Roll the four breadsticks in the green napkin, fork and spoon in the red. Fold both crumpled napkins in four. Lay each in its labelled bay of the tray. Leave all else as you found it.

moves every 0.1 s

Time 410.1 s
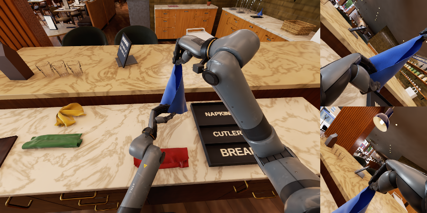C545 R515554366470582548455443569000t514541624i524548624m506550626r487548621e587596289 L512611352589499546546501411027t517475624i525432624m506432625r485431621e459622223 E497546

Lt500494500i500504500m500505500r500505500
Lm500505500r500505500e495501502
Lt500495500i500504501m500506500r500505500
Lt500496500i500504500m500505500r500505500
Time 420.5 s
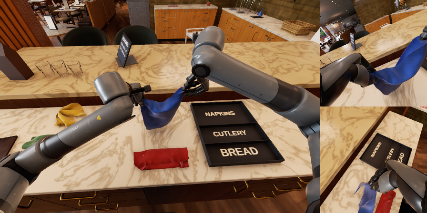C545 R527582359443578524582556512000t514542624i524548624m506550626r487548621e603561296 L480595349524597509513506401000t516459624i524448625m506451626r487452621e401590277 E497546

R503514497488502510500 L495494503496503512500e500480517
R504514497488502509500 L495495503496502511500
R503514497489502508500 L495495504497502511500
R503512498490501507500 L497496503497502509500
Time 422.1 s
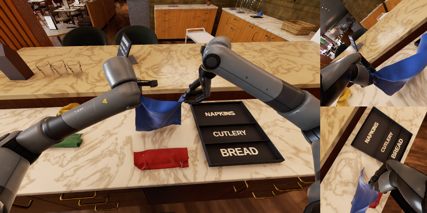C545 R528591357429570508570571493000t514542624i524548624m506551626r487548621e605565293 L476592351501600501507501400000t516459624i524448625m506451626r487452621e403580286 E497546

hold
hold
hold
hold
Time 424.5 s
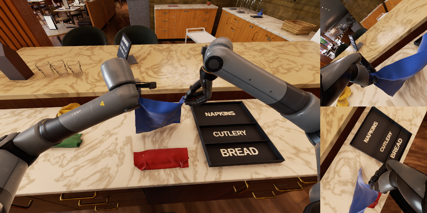C545 R528591353429570507570571494000t514542624i524548624m506551626r487548621e606564291 L475592348501600501507501400000t516459624i524448625m506451626r487452621e402581284 E497546

R502499479 L492501483
R502500482499499500500 L493502487
R501501489499499500500 L494504492
R501503500 L497506501
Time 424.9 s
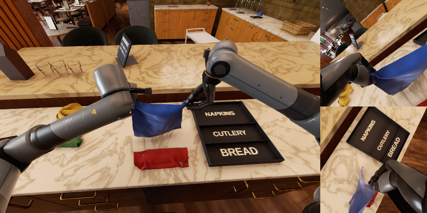C545 R529591348429570506570571494000t514542624i524548624m506551626r487548621e610564288 L472593343501600501507501400000t516459624i524448625m506451626r487452621e398582281 E497546

R500506508 L499509509
R499510515500501500500 L499512515
R498513519 L499514519
R498514519500502500500 L499514520
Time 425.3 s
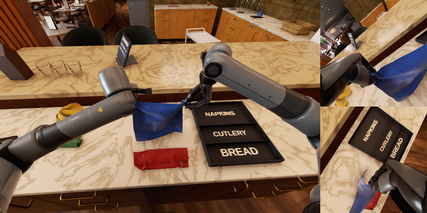C545 R529595354429570506570571493000t514542624i524548624m506551626r487548621e607566290 L471599350501600500507500400000t516459624i524448625m506451626r487452621e399583281 E497546

R499513518 L499514519
R499513517500502500500 L498514517
R499513516 L498513516
R499513515501502500500 L499513515
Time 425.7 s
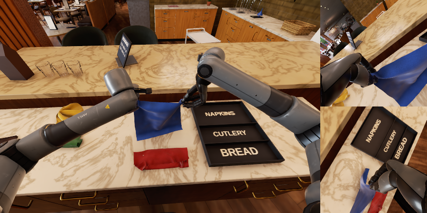C545 R528601362429570508570571492000t514542624i524548624m506551626r487548621e603568293 L471605358501600500507500400000t516459624i524448625m506451626r487452621e401584281 E497546

R499512515501503500500 L499514515
R499513515 L499514515501500500500e502500502
R499513515500502500500 L499514515e501499502
R499514515500502500500 L499514515502500500500
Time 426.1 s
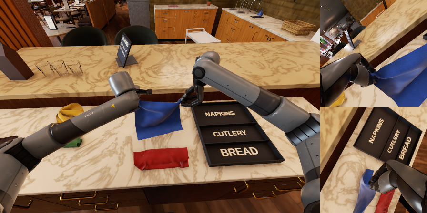C545 R528607368429570510569571490000t514542624i524548624m506551626r487548621e600570296 L470611364501600501507501400000t516459624i524448625m506451626r487452621e402584283 E497546

R499514514500502500500 L499514515502500500500
R499514514500503500500 L499514515
R499514515 L499514515502500500500
R499515515501502500500 L499515514
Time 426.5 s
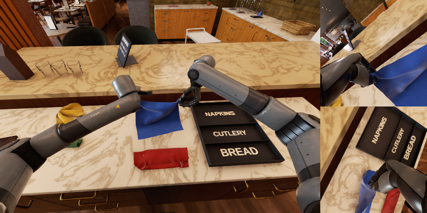C545 R527613375430570512569571487000t514542624i524548624m506551626r487548621e596572298 L470617371500600503507503400000t516459624i524448625m506451626r487452621e404586284 E497546

R499515514501503500500 L499515514502500500500
R499516513 L499515514503500500500
R499515514500502500500 L499516514
R499516514500503500500 L499516514502500500500
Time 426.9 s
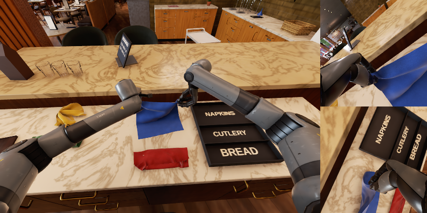C545 R527620381430570515568572485000t514542624i524548624m506551626r487548621e591574300 L469624377500600506507506400000t516459624i524448625m506451626r487452621e407587284 E497546

R499516514500503500500 L500515514503500500500
R500515513500503500500 L499515513
R499513511 L499514511502500500500
R499511508501502500500 L499511508
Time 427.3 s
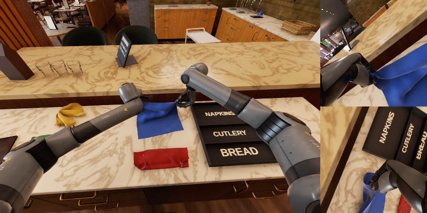C545 R526626387430570517568572483000t514542624i524548624m506551626r487548621e586576302 L469630383500600509507509401000t516459624i524448625m506451626r487452621e410589285 E497546

R500508506 L499508505502500500500
R500504503 L500504502
hold
hold
hold
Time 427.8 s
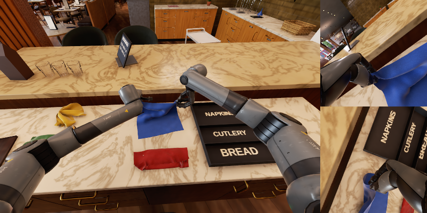C545 R526628388431570518567572483000t514542624i524548624m506551626r487548621e584577303 L469632384500599510507510401000t516459624i524448625m506451626r487452621e411590285 E497546

R500500498500501500500 L499500496502500501500
R501500497 L498500492504499501500
R501501495500502500500 L497501486506498500500
R501501493500502500500 L496501482508498500500e487507484
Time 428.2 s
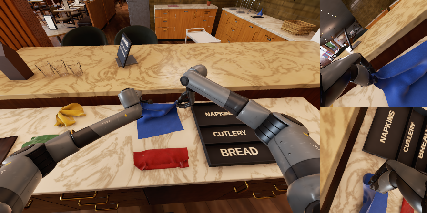C545 R527628387431570519567572481000t514542624i524548624m506551626r487548621e586577302 L468632381499599516509516402000t516459624i524449625m506451626r487452621e408592282 E497546

R501501491500502500500 L497502480510498501500e487508482
R502502490500503500500e510500494 L498503479510497501500e490510481
R503504488500503500500 L500505478510497501500
R502505487500503500500 L501506479510498501500
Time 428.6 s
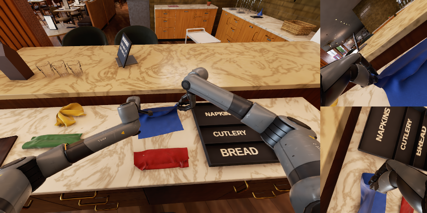C545 R528629383432570522567572479000t514542624i524548624m506551626r487548621e590578300 L467633372497595530512530405000t516459624i524449625m506451625r487452621e404596273 E497546

R502507486499503500500 L502507479509498502500
R502509484499504500500 L503509479509498502500
R502511483500504500500 L504511479509498501500
R502512483500504501500 L503512480509498501500
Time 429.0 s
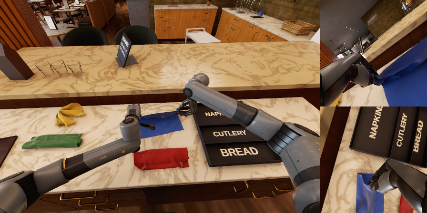C545 R529633376433570526565571475000t514542624i524548624m506551626r487548621e594581295 L469637364494590543514543411000t516459624i524449625m506451625r487452621e403601265 E497546

R502513483500503501500 L503513481509499502500e499508486
R503513484500503500500 L503513482508499502500e499506488
R502514484500503500500 L503513483507499501500e501506489
R501514485500503500500 L503514484507499501500
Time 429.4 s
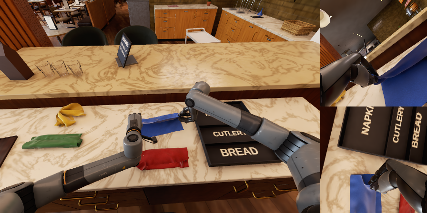C545 R530639370434570529564572472000t514542624i524548624m506551626r487548621e598584290 L470642356491584554514554417000t516459624i524449625m506451625r487452621e403604260 E497546

R502515486499502500500 L502515485506499501500
R502515487500502500500 L502516485506499501500
R502516488500502500500 L502514488506499501500
R501515488 L502514489504500501500
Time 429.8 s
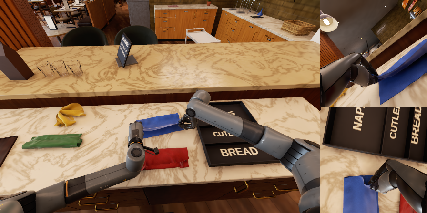C545 R531646364435570531563572470000t514542624i524548624m506551626r487548621e600587286 L471648350489578561515562423000t516459624i524449625m506451625r487452621e405608255 E497546

R500512491500501500500 L501511492503500500500
R500509494 L500508495
R500504497 L500505497501500500500
hold
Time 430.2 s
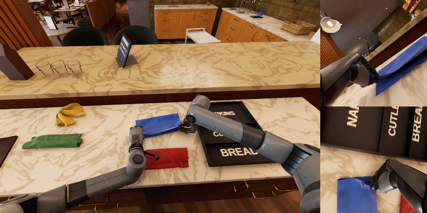C545 R531650361436570532563572470000t514542624i524548624m506551626r487548621e601588284 L471652348489576564514565425000t516459624i524449625m506451625r487452621e405609254 E497546

hold
hold
hold
R500501499 L500500500501500500500
R501502498500499500500 L500502500502500500500
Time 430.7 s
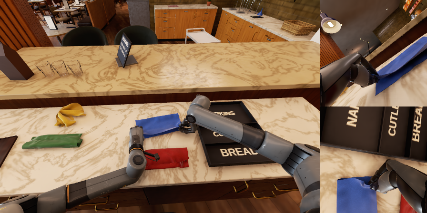C545 R531650361436570531563572470000t514542624i524548624m506551626r487548621e601588284 L471652348488576564514565426000t516459624i524449625m506451625r487452621e405609254 E497546

R501502498500498500500 L500503499502499501500
R501502498500498500500 L500502498502499501500
R500502498500498500500 L500502499502500500500
R500502498500498500500 L500502499502500500500
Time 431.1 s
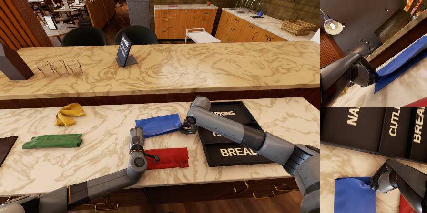C545 R531651360435570529564572472000t514542624i524548624m506551626r487548621e601588283 L471653347488574567514568428000t516459624i524449625m506451625r487452621e406609254 E497546

hold
L500501500
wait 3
Lt504470486i499518492
Rt505520491i499491495m500493495r500504500 Lt503479490i499511495m500504496r500497500
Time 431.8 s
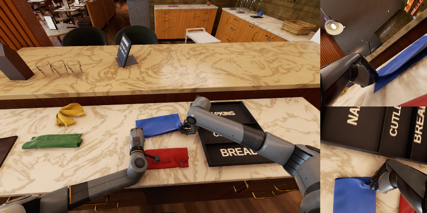C545 R531651360435570529564572472000t514542624i524548624m506551626r487548621e601588283 L471653347487573567514568428000t516459624i524449625m506451625r487452621e406610254 E497546

Rt504502497i500505500m500504498r499506499 Lt501496497i500495500m500493499r499494499
Rt503489500i501512501m500509498r499511500 Lt501509500i501493499m500491499r499489500
Rt503487500i501516501m500511499r499508500 Lt500512500i501488500m500488500r499492500
Rt502487501i501512500m500509500r499509500 Lt500513501i501489499m500490500r499492500
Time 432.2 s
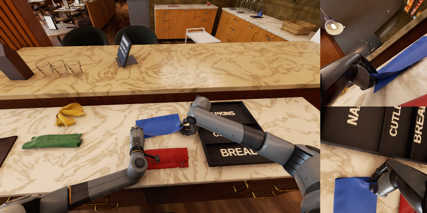C545 R531651360435570529564572472003t516538623i524556625m506557624r487556621e601588283 L471653347487573567514568428001t517462623i524444624m506444624r487444621e406610254 E497546

Rt500495500i500505499m500504500 Lt500506500i501494500m500494500r499494500
Lt500501500i500499500m500498500
Rt499501500i500498500
Rm500501501 Lm500501500
Rm500502501 L500499500i500501500
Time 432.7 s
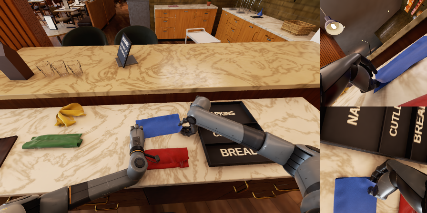C545 R531651360435570529564572472017t517530623i525563624m506562624r486563621e601588283 L471653347487573567514568428017t517470623i525436625m506436624r486437621e406610254 E497546

R499499500
L499499501
hold
R500499500500499500500 L500499501
